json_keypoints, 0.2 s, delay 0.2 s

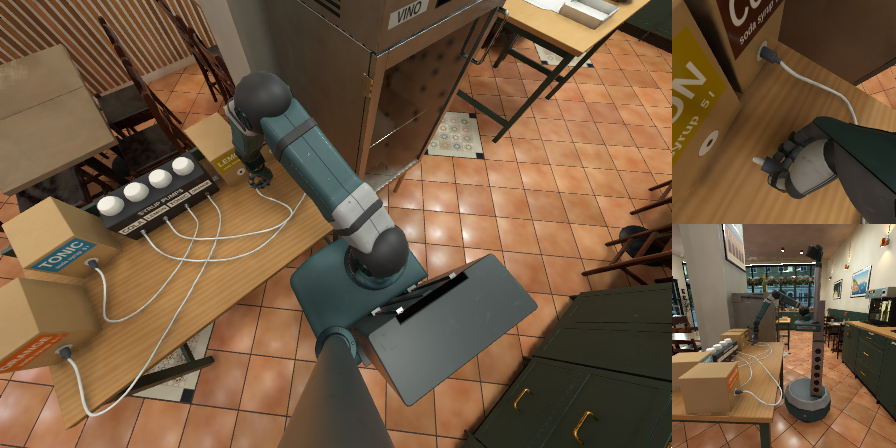R 596 178 856, 13 62 -77, -1 -78 -63, 12, tips 15 33 124, 23 61 125, 6 59 125. Base. Camera -9 144 1644, 34 -20 -92, -50 -87 0
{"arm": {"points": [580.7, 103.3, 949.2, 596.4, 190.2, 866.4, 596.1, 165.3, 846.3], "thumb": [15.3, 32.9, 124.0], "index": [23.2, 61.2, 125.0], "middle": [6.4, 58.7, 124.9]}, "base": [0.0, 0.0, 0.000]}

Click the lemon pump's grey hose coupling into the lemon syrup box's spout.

{"arm": {"points": [589.5, 105.2, 949.8, 605.9, 187.1, 863.1, 605.4, 171.5, 850.6], "thumb": [17.3, 49.5, 118.5], "index": [22.2, 52.4, 122.1], "middle": [5.8, 49.9, 121.0]}}
